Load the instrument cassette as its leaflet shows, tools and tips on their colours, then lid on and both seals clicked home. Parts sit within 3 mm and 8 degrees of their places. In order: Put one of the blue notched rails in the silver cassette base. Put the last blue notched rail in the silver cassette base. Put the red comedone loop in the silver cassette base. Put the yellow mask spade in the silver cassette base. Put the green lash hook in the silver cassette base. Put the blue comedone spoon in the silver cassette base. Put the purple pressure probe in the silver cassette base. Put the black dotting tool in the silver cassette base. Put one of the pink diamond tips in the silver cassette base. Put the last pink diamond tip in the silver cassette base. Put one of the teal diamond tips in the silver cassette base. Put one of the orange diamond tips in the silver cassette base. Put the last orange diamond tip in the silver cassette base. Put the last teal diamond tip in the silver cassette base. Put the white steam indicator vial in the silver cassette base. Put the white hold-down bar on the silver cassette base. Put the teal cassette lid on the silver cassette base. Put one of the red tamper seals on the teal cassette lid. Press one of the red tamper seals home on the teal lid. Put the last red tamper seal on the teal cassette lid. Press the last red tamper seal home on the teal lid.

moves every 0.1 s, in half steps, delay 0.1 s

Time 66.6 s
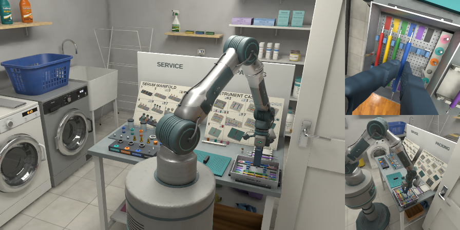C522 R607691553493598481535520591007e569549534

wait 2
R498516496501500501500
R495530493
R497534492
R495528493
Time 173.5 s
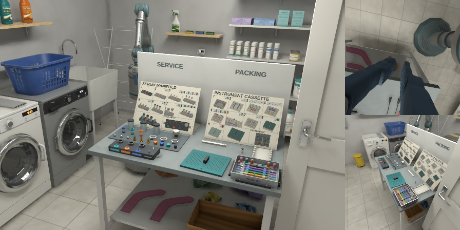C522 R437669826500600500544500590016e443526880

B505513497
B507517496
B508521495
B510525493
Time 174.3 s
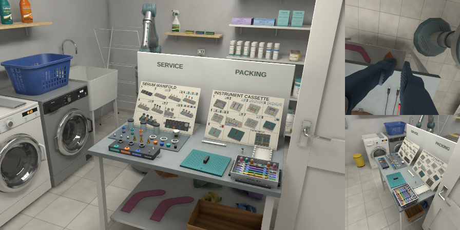C522 R452669826500600500547500588016e460526880

B517545489
B519548488
B520551488
B521554487
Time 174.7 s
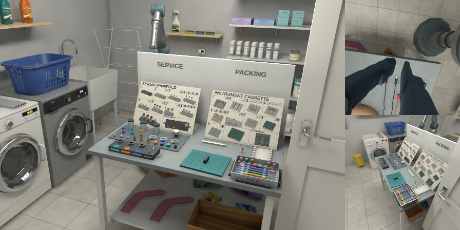C522 R469669826500600500549500587016e478526879

B522558486
B523560485
B524562485
B525564484
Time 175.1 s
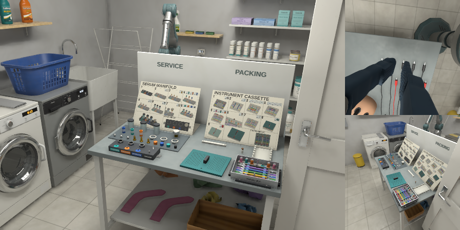C522 R491669824500600500553500585016e502526877

B526566484
B527568483
B527569483
B527570483
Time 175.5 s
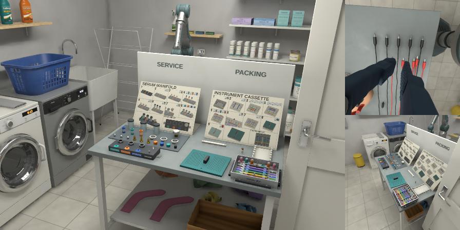C522 R515669822500600500557500582016e530526873

B528571483
B528571483
B528571482
B528572482
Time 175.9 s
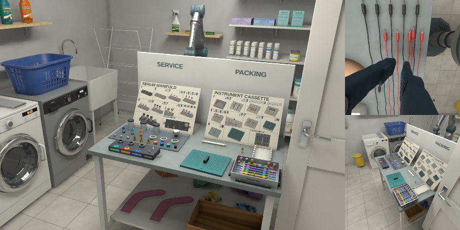C522 R542669817500600500561500579016e559526868

B528572483
B528571483
B528569483
B527568483
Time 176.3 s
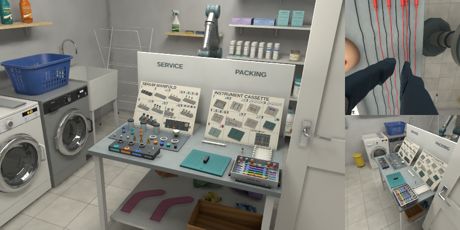C522 R569669811500600500565500576016e588526862

B526567483
B526566484
B525564485
B524562485
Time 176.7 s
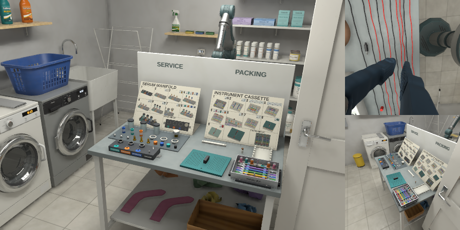C522 R594669805500600500569500572016e615526854

B523560485
B522557486
B521554487
B520551487
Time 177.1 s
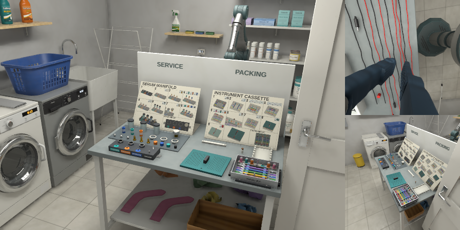C522 R616669798500600501572500569016e639526846

B519548488
B517544489
B515541490
B514537491
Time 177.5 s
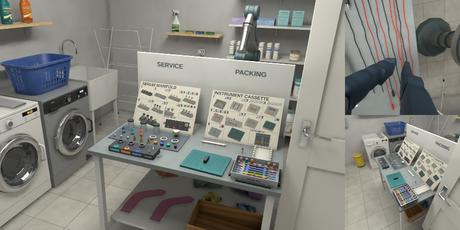C522 R633669791500600501574500567016e658526838

B513533492
B511529493
B510525494
B508521495
